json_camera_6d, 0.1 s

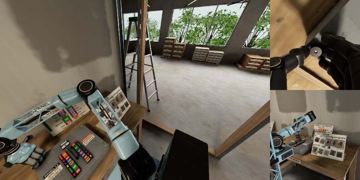R -665 470 590, 0 83 56, 99 -8 11, 24, tips 0 -23 176, 30 21 178, 0 24 178, -30 20 178. Base. Camera 836, 0 -83 -56
{"arm": {"position": [-0.665, 0.470, 0.590], "rotation": [-0.132, -0.558, 0.819, 0.991, -0.078, 0.107], "gripper": 0.024, "thumb": [0.000, -0.023, 0.176], "index": [0.030, 0.021, 0.178], "middle": [0.000, 0.024, 0.178], "ring": [-0.030, 0.020, 0.178]}, "base": [0.000, 0.000, 0.000]}

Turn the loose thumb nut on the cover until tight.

{"arm": {"position": [-0.665, 0.470, 0.590], "rotation": [-0.060, -0.562, 0.825, 0.998, -0.038, 0.047], "gripper": 0.020, "thumb": [0.000, -0.019, 0.174], "index": [0.030, 0.019, 0.177], "middle": [0.000, 0.020, 0.177], "ring": [-0.030, 0.019, 0.178]}, "base": [0.000, 0.000, 0.000]}
